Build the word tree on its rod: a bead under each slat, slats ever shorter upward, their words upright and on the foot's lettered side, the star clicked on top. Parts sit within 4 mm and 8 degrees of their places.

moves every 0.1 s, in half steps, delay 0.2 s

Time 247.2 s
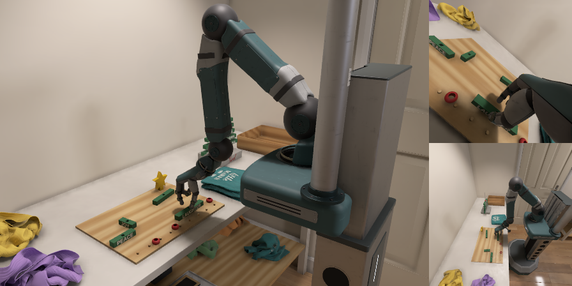C519 R479644510496600493419500558014t515526624i516567625m506543574e505504501

R502518500
R500514500
R500508502
R500504500
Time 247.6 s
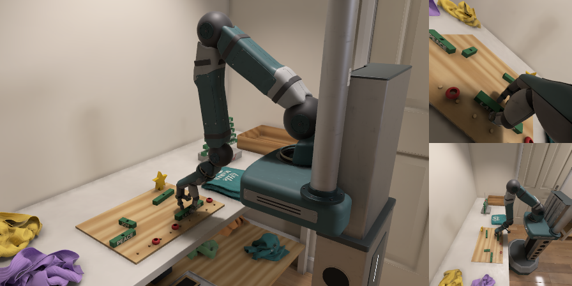C519 R479648510496600493419500558014t515526624i516567625m506543574e502508503

R500502500
hold
Rt500504500i500496500
hold
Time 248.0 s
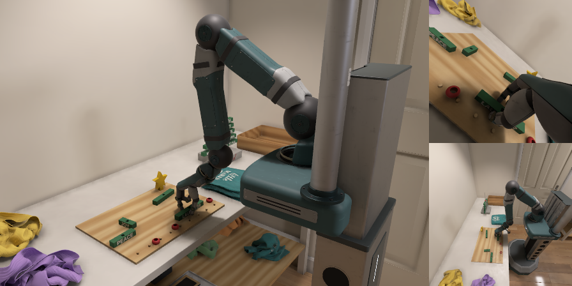C519 R479649510495600493419500558014t515526624i516567625m506543574e501508503

Rt500504500
Rt500504500i500496500
hold
Rt500501500i500499500
Rt500505498i500496498m500500499
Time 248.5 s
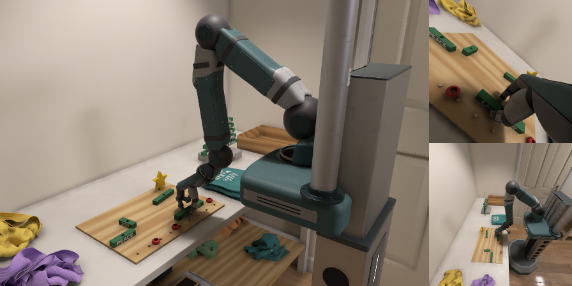C519 R479649510495600493419500558008t516531625i516563626m506543574e502508503

Rt500509497i501492497m500500497
Rt500510497i501491497
Rm500500497
Rm500500497
Rt501509498m500500497
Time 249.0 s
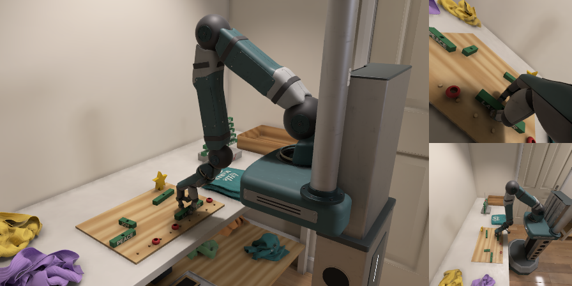C519 R479649510495600493419500558006t515532624i516562625m506544572e501508503

Rm500500497
R500498500
R500488500m500500497
R500476500
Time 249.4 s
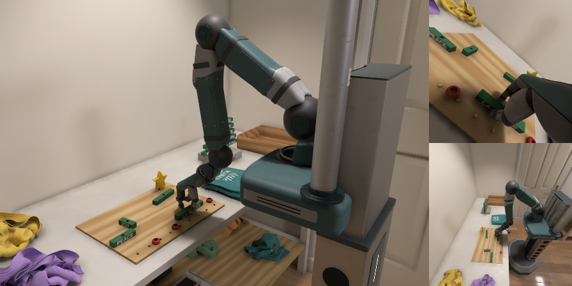C519 R479649510495600493419500558006t515532624i516562625m506544568e501508503

R499470504m500500497
R497470508500502500500
R493480521500504500500m500501497
R490490533500506500500
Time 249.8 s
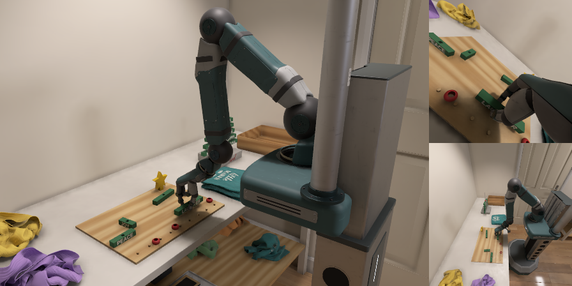C519 R479643511495600493419500559006t515532624i516562625m506544565e506503501

R489500539500508500500
R489508535500508500500
R493518521
R499524508
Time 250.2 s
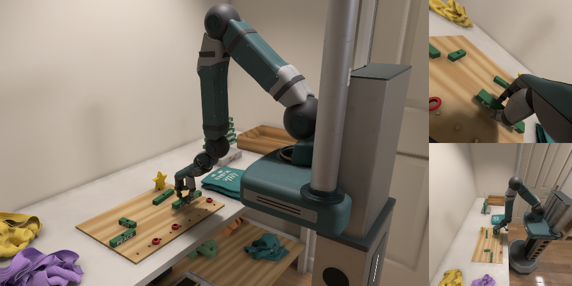C519 R476643517495600493422500563007t515532624i516562625m506545563e508502503

R502526502
R500522502502498500500
R500514500506490497500
R498504498511480493500
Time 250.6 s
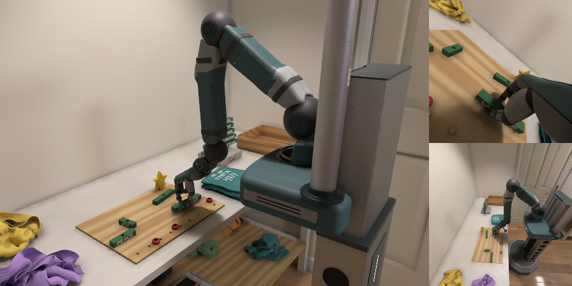C519 R476648519495600494422500563007t515532624i516562625m506545563e504507506

R499500496515474490500
R499500496518470488500
R499500496519468490500
R499500496519468490500
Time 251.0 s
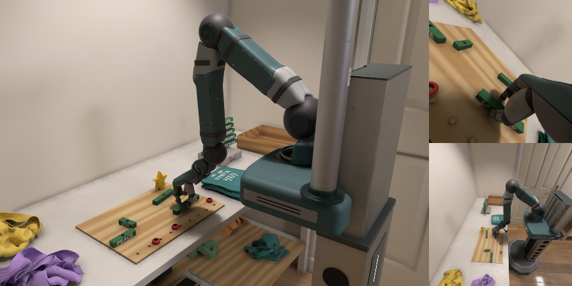C519 R476648518502600504412500548007t515532624i516562625m506545563e504507505

R499500494519468492500
R499500496521468493500
R501502496523468495500
R501502496523470495500
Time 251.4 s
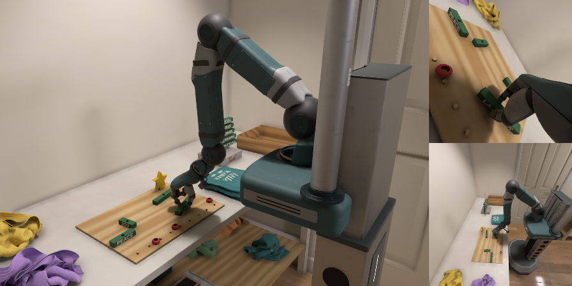C519 R476648518505598517404500530007t515532624i516562625m506545563e503507504

R501502494523470497500
R501500494524472499500
R503502494526472499500
R503504496526472499500
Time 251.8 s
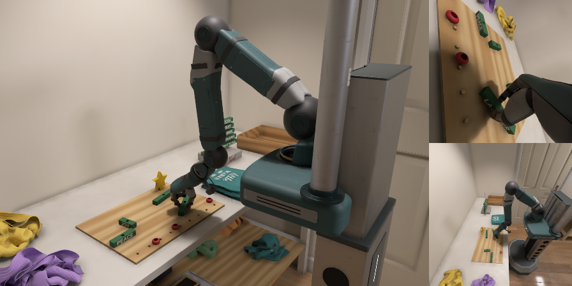C519 R476648518501593537400499505007t515532624i516562625m506545563e500510503

R503502496528474502500
R503502496528474504500
R504504497527476506500
R504504497526480505500
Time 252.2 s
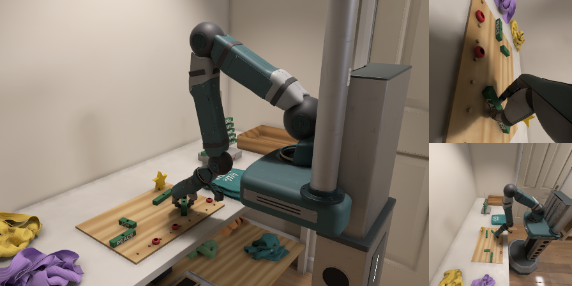C519 R476648518492584554401500486007t515532624i516562625m506545563e497515503

R502502498516488504500
hold
R500500500
R500500500500500500500
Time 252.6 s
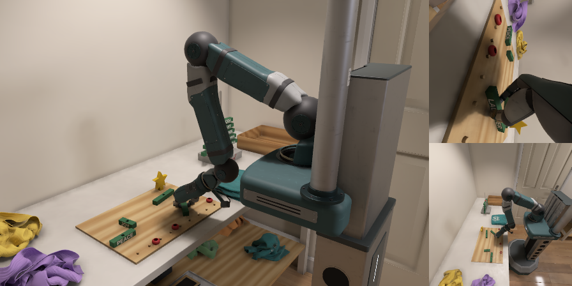C519 R476649517485577562403500476006t515532624i516562625m506545563e494519503

hold
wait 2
R500486500
R500472502
R499468508500502500500
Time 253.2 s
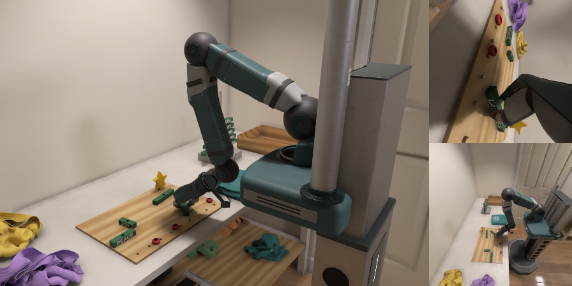C519 R476649517485577562403500476006t515533624i516562625m506545563e494519503

R500468518498504498500
R497466538497510496500
R496460560497516496500
R498450578497520496500
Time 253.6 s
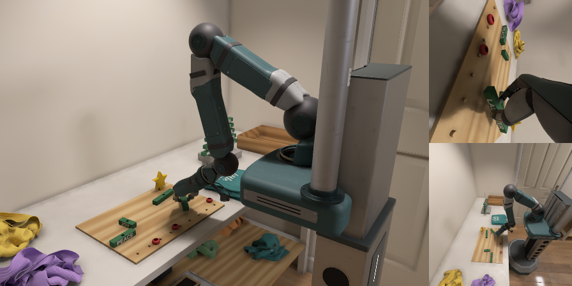C519 R476642520487577562402501479005t515533624i516562625m506545563e500510503

R504438589495524495500
R512432594494524497500
R516428593496524497500
R522428592496524497500
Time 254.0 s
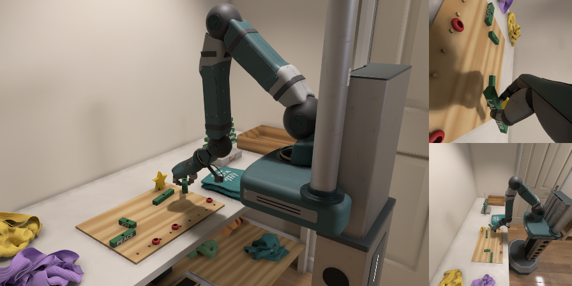C519 R476631536498580560400503493005t515533624i516562625m506545563e515496504

R526426590496524499500
R531426589498524502500
R535424587500522502500
R537424586500522502500
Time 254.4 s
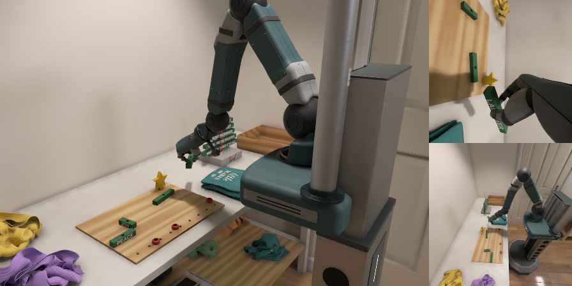C519 R481616554509581557401504510005t515534624i516561625m506545563e530487501

R539424584500522502500
R541426584500522502500
R543426586500522502500
R543428586500522502500
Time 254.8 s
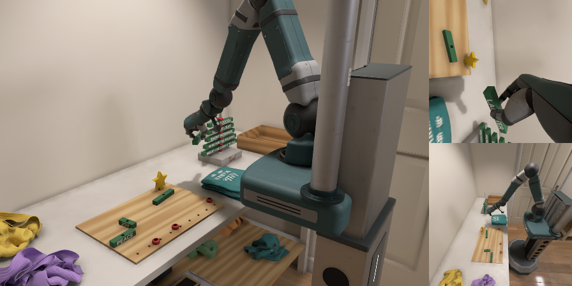C519 R488600571516582555403502526004t515534624i516561624m506545563e540482497

R543430586499520504500
R542434590501520504500
R540436592499520504500
R538440596499518504500
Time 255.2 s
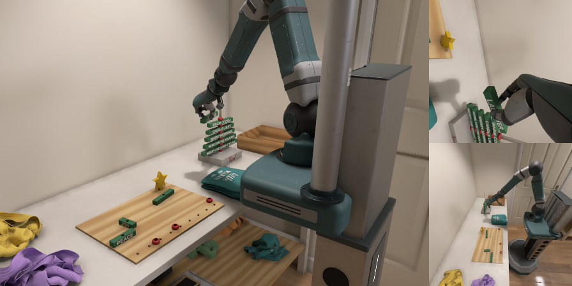C519 R497585589522583551408500540004t515534624i516561624m506545563e546480497

R533444599499518504500
R528450605497518504500
R522458608496516503500
R512468605496512501500
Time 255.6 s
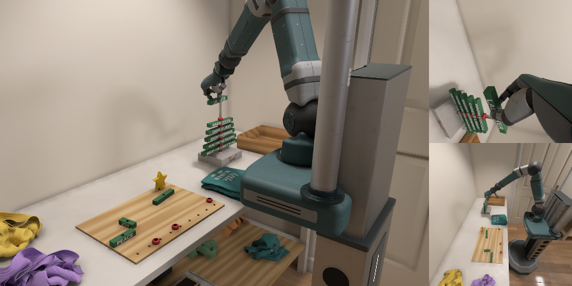C519 R504573608527584547415498552004t515534624i516561624m506545563e547483504

R504478593496510501500
R501486571498508502500
R498494546
R497498522500502500500
